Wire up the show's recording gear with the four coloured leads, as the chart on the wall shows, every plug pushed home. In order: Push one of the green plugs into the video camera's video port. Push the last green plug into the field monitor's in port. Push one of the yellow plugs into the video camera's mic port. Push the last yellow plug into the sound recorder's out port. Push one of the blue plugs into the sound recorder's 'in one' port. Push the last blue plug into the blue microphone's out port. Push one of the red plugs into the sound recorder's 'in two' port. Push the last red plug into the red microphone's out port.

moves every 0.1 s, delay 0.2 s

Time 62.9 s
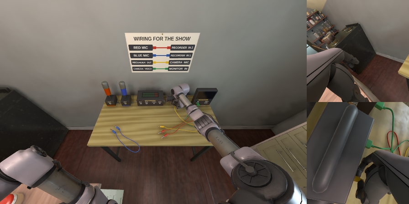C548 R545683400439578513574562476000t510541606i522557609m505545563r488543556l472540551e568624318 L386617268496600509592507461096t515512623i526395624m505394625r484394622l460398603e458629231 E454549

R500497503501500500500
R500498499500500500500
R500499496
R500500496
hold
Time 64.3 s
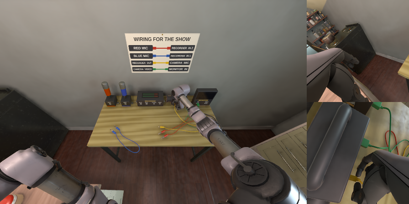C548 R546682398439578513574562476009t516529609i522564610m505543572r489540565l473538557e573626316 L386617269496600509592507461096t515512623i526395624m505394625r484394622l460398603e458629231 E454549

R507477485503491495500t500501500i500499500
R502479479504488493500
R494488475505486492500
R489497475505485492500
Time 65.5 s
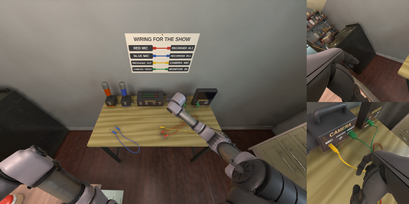C548 R539675371462592503588535531011t515528608i523565610m505543574r489540566l473537559e582641295 L386617269496600509592507461096t515512623i526395624m505394625r484394622l460398603e458629231 E454549

R483506472506484491500
R484506473506485491500
R485506473506485491500
R484505473506484491500
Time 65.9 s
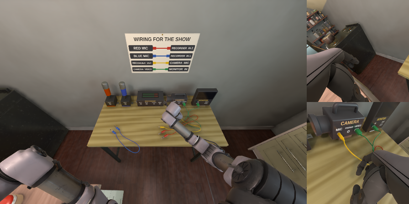C548 R533677360473596504583521552011t515528608i523565610m505543574r489540566l473537559e573651281 L386617269496600509592507461096t515512623i526395624m505394625r484394622l460398603e458629231 E454549

R485506474506485491500
R486505476505486492500
R489504481504489494500
R493502488503493496500
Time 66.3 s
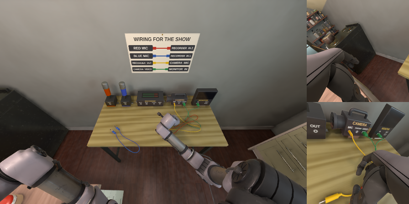C548 R527680349485599507571506570011t515528608i523565610m505543574r489540566l473537559e564657264 L386617269496600509592507461096t515512623i526395624m505394625r484394622l460398603e458629231 E454549

hold
hold
R500500500500500500500
R500500500
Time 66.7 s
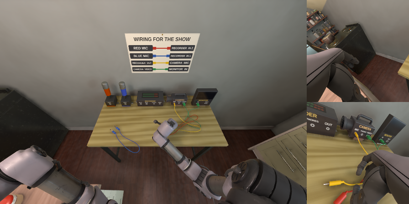C548 R525681345489599509564500576011t515528608i523565610m505543574r489540566l473537559e562657259 L386617269496600509592507461096t515512623i526395624m505394625r484394622l460398603e458629231 E454549

R499501500t500501500i500499500
R497504504t500502499i500498499
R492508507t501507497i500493497m500500497r500500498l500501498
R487514511t500501500i500499500m500501500r500500501l500500501
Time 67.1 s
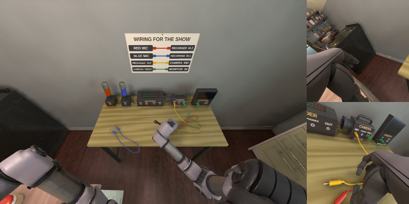C548 R525681345490599509564500576011t516528608i522564609m505543574r489540566l473537559e561657259 L386617269496600509592507461096t515512623i526395624m505394625r484394622l460398603e458629231 E454549

R485519513i500502501m500500501r500500501l500500501
R488521511
R492520507t500498501
R497519503t500499500
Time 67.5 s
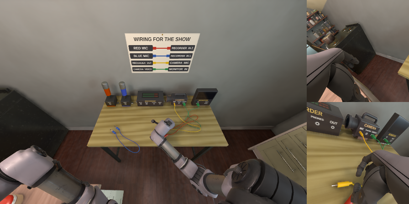C548 R520687350490599509565500576008t516530608i522563609m505544574r489540566l473538560e556657262 L386617269496600509592507461096t515512623i526395624m505394625r484394622l460398603e458629231 E454549

R499516500
R500512499
R500507500
R500503500
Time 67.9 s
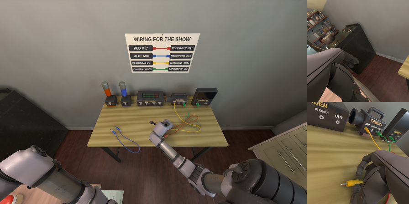C548 R518694351490599509564500576009t516529608i522564609m505543574r489540566l473538560e556657261 L386617269496600509592507461096t515512623i526395624m505394625r484394622l460398603e458629231 E454549

hold
Rt500500501
hold
Rt500501501i500499500
